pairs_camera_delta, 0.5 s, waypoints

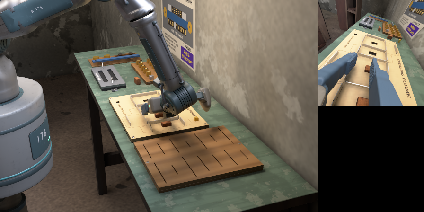R -3 5 1459, -25 12 96, 95 -16 27, 37. Base. Camera 651, -3 -91 -42

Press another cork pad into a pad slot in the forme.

position x=+0 y=+4 z=+2 | base forward=+0 left=+0 turn_left=+0.0
